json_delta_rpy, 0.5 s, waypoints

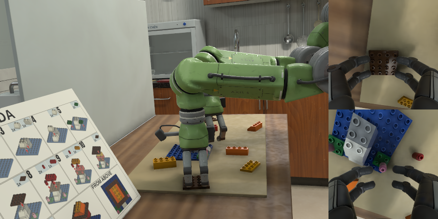R 486 -52 29, 2 0 -100, 57 -82 1, 38, tips 18 -27 130, 18 26 130, -18 26 130, -18 -26 130. L 459 236 16, 0 0 -100, 28 -96 0, 53, tips 18 34 134, 18 -35 134, -18 -35 134, -18 34 134. Base. Camera 234 1015 366, 35 -92 -20, -94 -34 -8

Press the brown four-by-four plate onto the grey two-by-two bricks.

{"right": {"position": {"x": 1.9, "y": -2.6, "z": 16.4}, "rotation": {"roll": -0.1, "pitch": 0.0, "yaw": -2.0}, "grip": 0.39, "thumb": {"thumb_x": 0.0, "thumb_y": -5.5, "thumb_z": 2.3}, "index": {"index_x": 0.0, "index_y": 6.9, "index_z": 2.0}, "middle": {"middle_x": 0.0, "middle_y": 7.1, "middle_z": 2.1}, "ring": {"ring_x": 0.0, "ring_y": -7.3, "ring_z": 2.4}}, "left": {"position": {"x": -0.8, "y": -0.3, "z": -2.4}, "rotation": {"roll": 0.0, "pitch": 0.1, "yaw": 0.0}, "grip": 0.34, "thumb": {"thumb_x": 0.0, "thumb_y": -3.1, "thumb_z": -1.7}, "index": {"index_x": 0.0, "index_y": 6.0, "index_z": -3.0}, "middle": {"middle_x": 0.0, "middle_y": 5.1, "middle_z": -3.1}, "ring": {"ring_x": 0.0, "ring_y": -5.0, "ring_z": -3.0}}, "base": {"forward": -0.1, "left": 0.1, "turn_left": 0.0}}
